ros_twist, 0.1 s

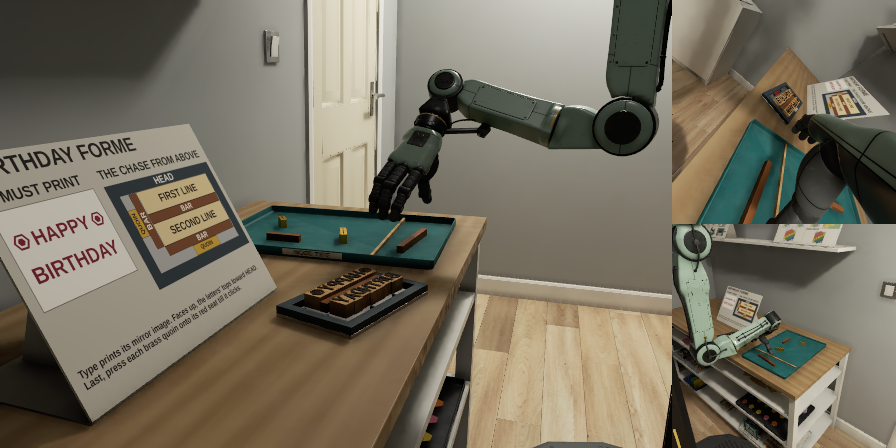R 425 129 78, 17 2 -98, -2 100 1, 115, tips 18 -37 132, 27 149 132, 5 148 133, -16 150 128. Base. Camera -53 1205 349, 50 -83 -24, -86 -51 0

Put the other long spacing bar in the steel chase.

twist: {linear: {x: 0.033, y: -0.096, z: -0.032}, angular: {x: 0.01, y: -0.20, z: 0.04}}
gripper: {position: 0.115}
thumb: {thumb_x: 0.004, thumb_y: -0.006, thumb_z: -0.016}
index: {index_x: 0.000, index_y: 0.000, index_z: 0.000}
middle: {middle_x: 0.000, middle_y: 0.000, middle_z: 0.000}
ring: {ring_x: 0.000, ring_y: 0.000, ring_z: 0.000}
cmd_vel: {linear: {x: 0.000, y: 0.000}, angular: {z: 0.00}}
